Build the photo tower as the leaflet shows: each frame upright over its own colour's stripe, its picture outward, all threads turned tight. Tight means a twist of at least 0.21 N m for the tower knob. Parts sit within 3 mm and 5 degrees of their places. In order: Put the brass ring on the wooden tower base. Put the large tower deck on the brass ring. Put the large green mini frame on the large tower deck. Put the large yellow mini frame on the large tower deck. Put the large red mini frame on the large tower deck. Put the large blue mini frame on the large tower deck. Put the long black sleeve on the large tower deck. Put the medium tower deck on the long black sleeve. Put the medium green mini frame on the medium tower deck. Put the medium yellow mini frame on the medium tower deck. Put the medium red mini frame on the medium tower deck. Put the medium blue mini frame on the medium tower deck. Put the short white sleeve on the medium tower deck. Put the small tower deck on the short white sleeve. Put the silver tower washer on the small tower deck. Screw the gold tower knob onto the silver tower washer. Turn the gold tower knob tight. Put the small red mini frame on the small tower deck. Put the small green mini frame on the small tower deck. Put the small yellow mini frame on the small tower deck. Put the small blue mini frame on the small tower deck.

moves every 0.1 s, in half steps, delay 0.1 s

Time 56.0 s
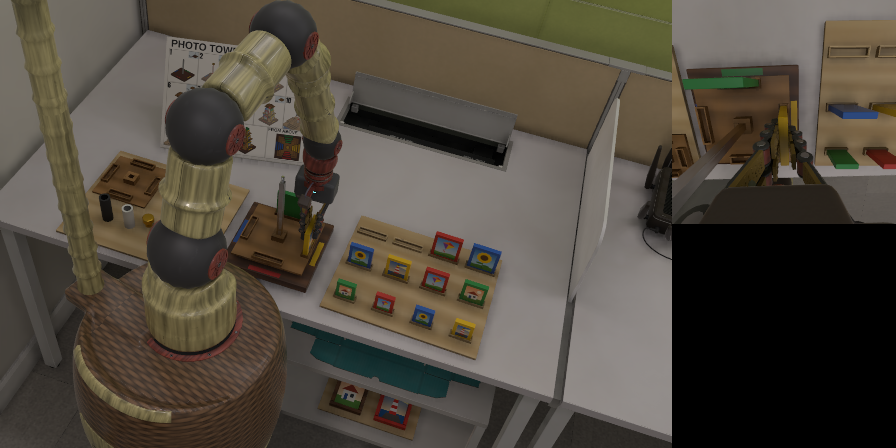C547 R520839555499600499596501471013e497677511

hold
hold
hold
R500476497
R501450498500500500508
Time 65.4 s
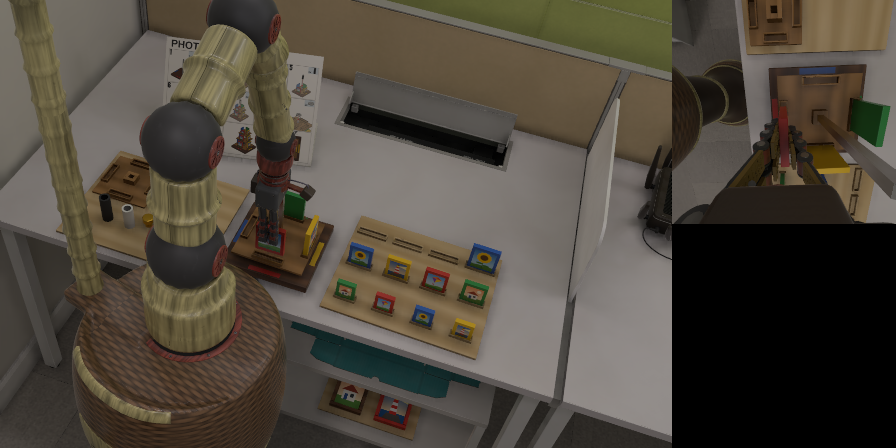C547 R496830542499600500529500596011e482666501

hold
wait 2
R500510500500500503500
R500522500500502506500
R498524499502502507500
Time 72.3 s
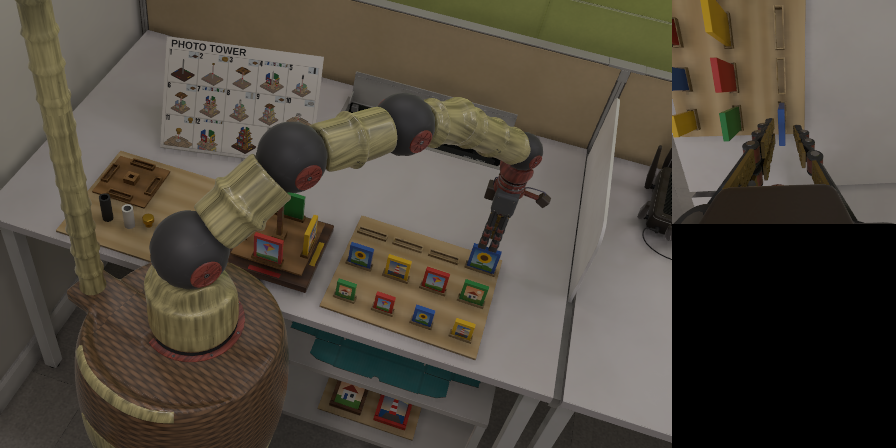C547 R628833553499600500531500595030e550712503

hold
hold
R497518495
R498542490500502497500
R498558490
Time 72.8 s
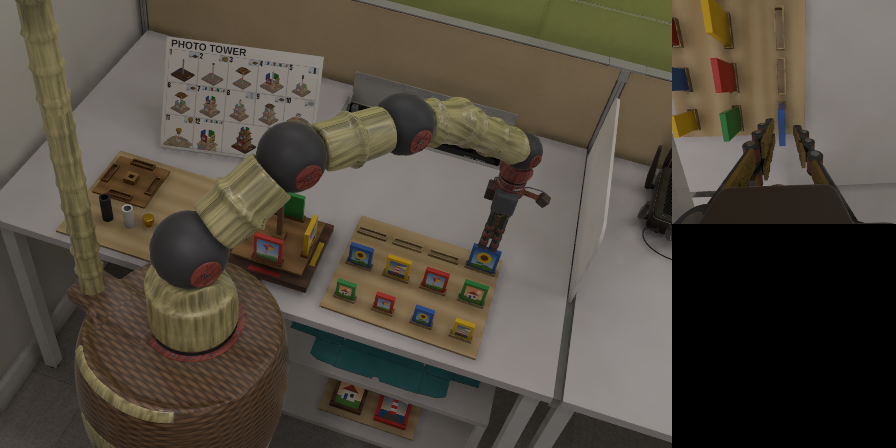C547 R627836552499600500531500595030e550714504

R500550497
R497538500
R496526499
R496510499
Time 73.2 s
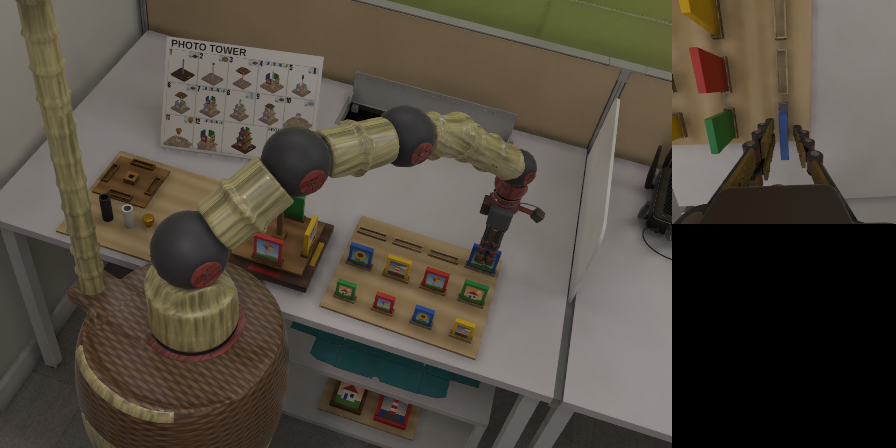C547 R628846552500600500532500595030e551720504

hold
hold
R497496500500500500470
hold
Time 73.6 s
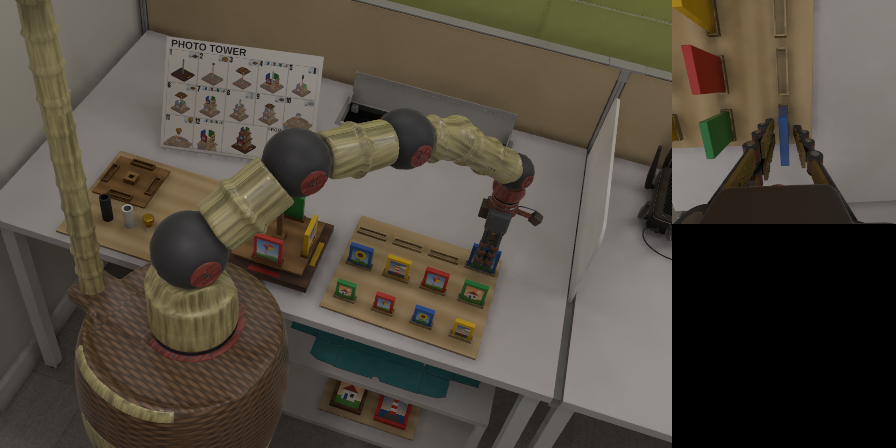C547 R628847552500600500532500595030e552721504

hold
hold
hold
hold
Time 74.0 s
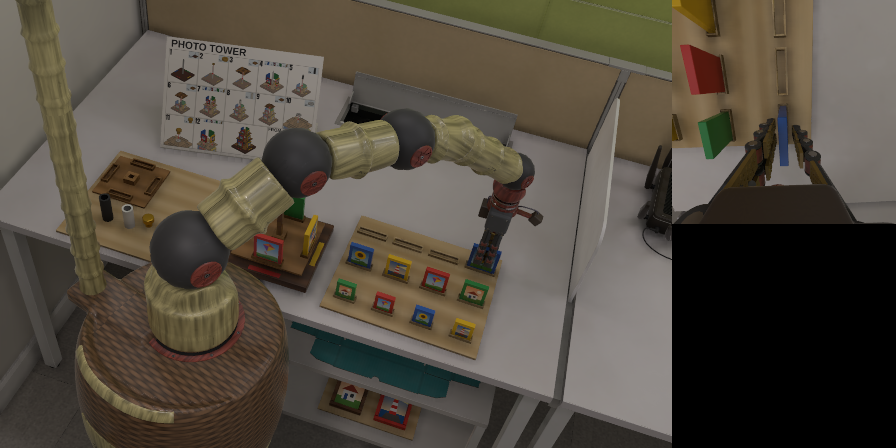C547 R628847552500600500532500595018e552721504

hold
hold
hold
hold
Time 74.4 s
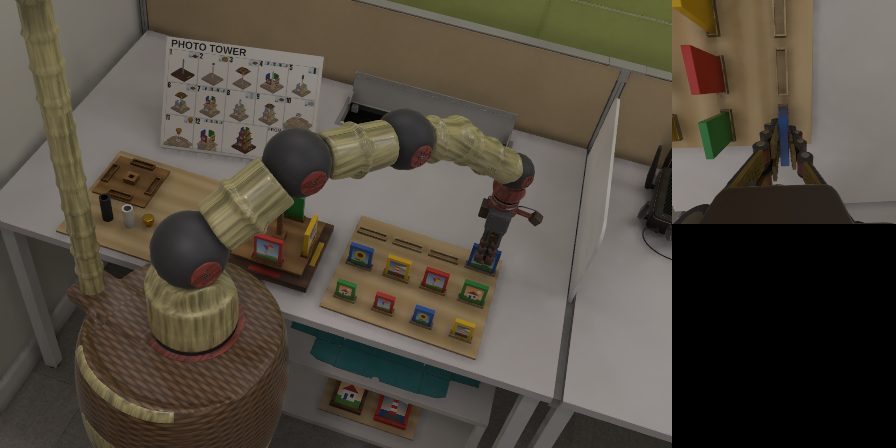C547 R628847552500600500532500595011e552721504

hold
hold
R497472497
R494446500500502500500
R477418512500508500500
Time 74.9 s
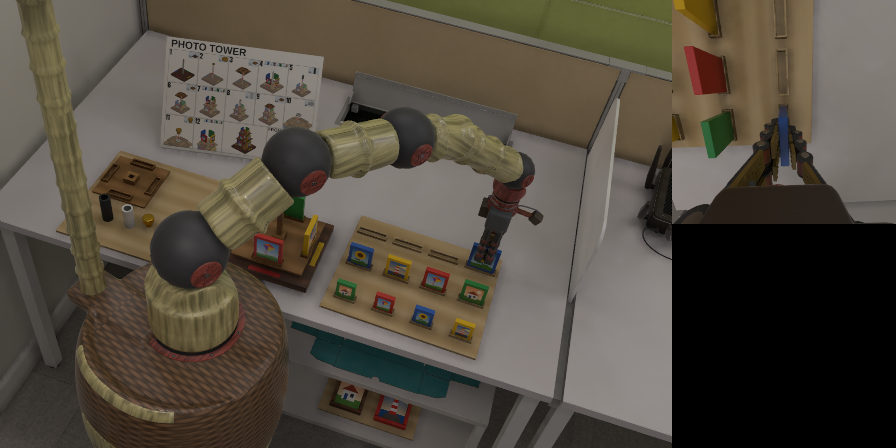C547 R628843552501600500533499594011e551717504

R448414524500514500500
R417426543500524500500
R390448556499532502500
R376464563499538502500
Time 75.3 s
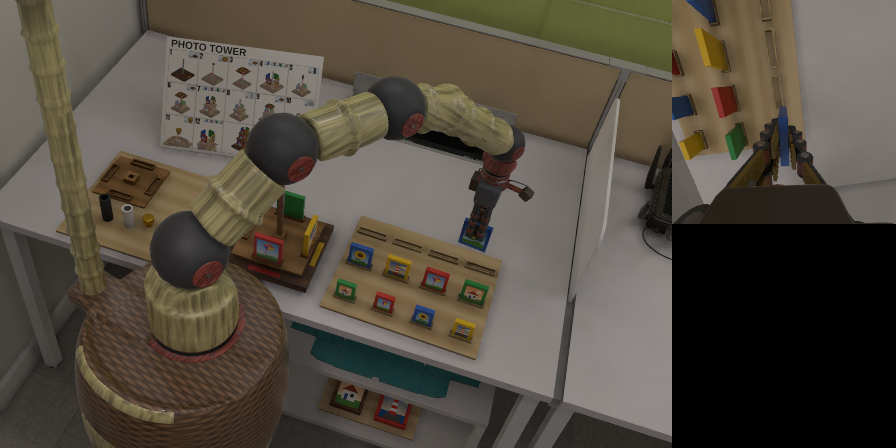C547 R613829559501600501547499588011e541702507

R373466560499540502500
R374464556500540503500
R371466554500538503500
R371466551500538503500
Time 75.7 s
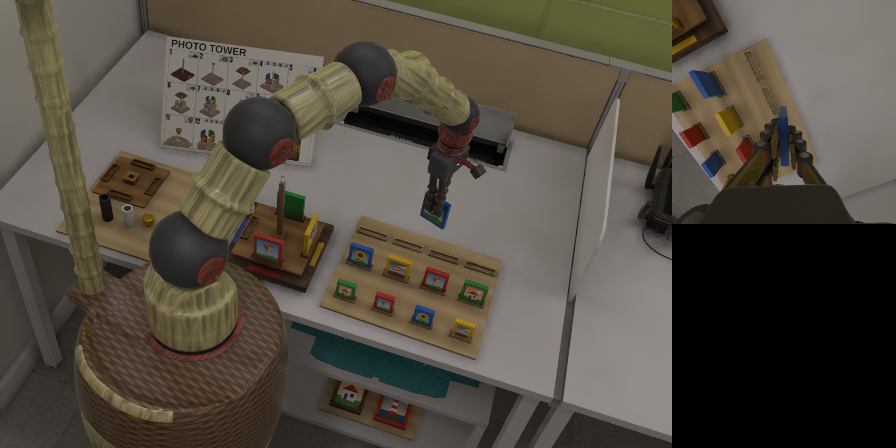C547 R588823572501600500569499572011e527690512

R368466548499538502500
R367464542499540502500
R366466538499540502500
R365466533500538503500
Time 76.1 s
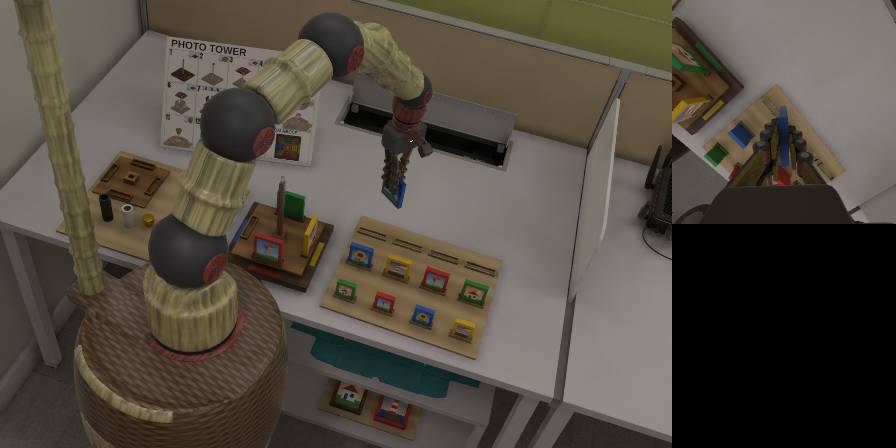C547 R562817581501600500586499551011e512681515

R365466527502538501500
R364464519502538501500
R363466510500540503500
R362468499500540503500
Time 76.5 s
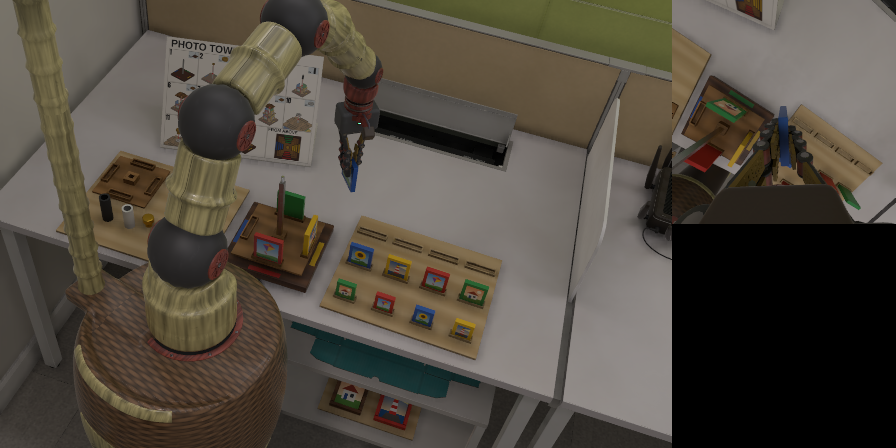C547 R534810586501600501597499526011e497672514

R363474489500540503500
R363484473500538503500
R366492460500538503500
R370504446500540503500
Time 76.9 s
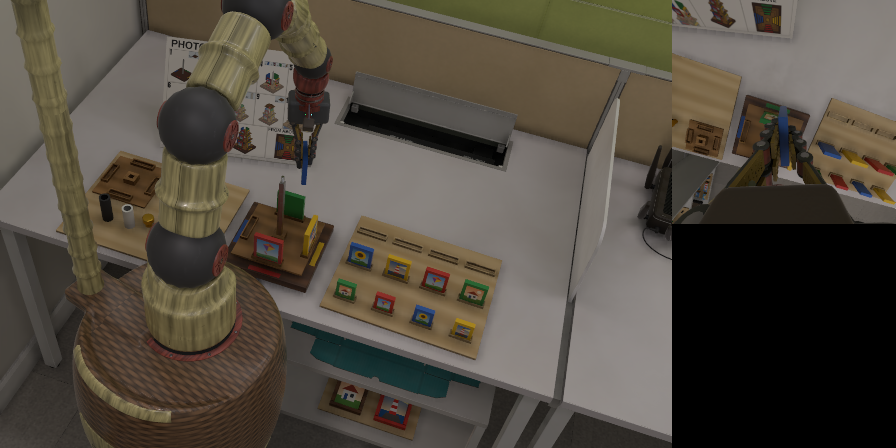C547 R506807582501600501600499499011e482664509

R381516436499538502500
R405544436499532502500
R430568443500526503500
R455580454499518504500
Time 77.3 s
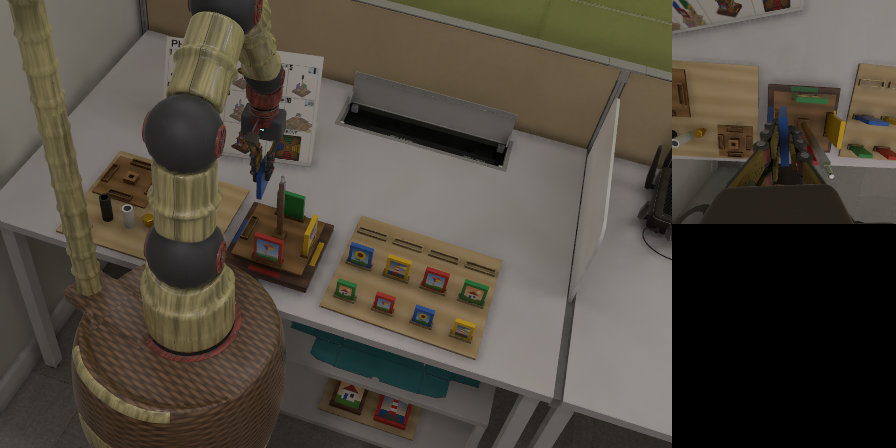C547 R486815571501600501597499476011e474663507

R473574470500512503500
R486558483
R493540489
R497518495500502500500
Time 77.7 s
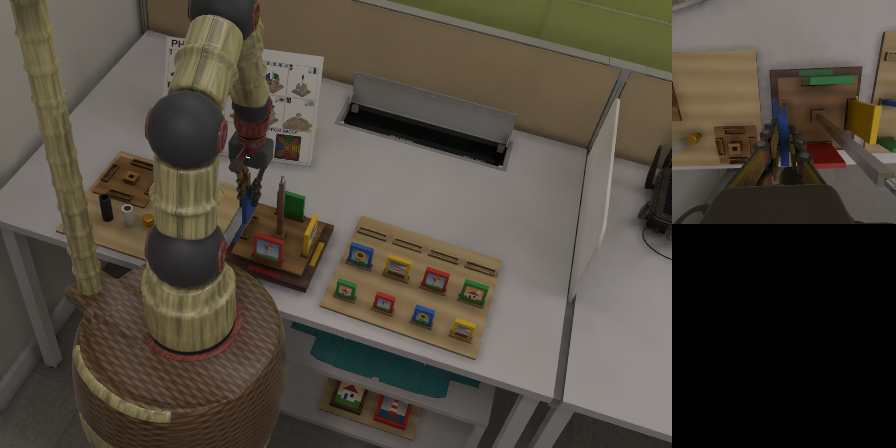C547 R482828567500600501596500471011e473669512

R500506494
hold
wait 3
R503496497
R505496497
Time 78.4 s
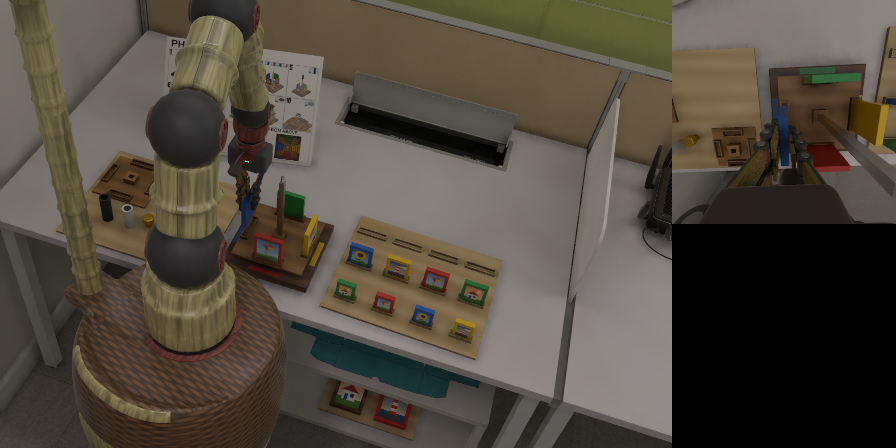C547 R482829567500600500595500470011e473670513

hold
hold
hold
hold
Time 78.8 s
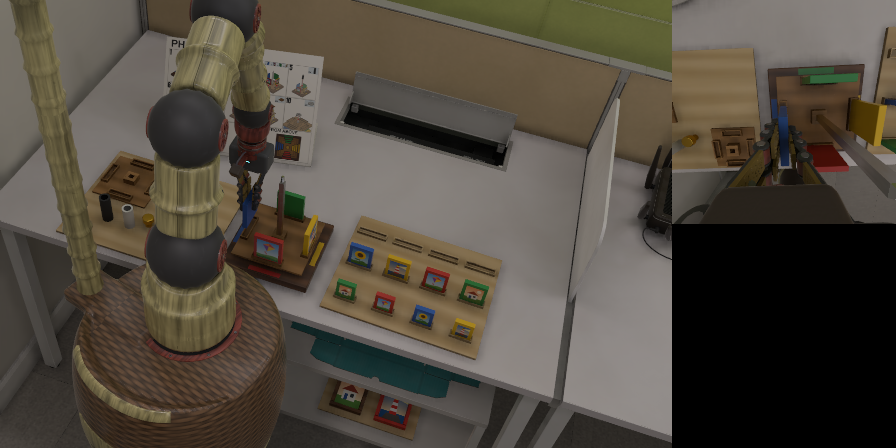C547 R482829567500600500595500470011e473670512

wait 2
R500512497503500500500
R498528499
R498532499
R500522500
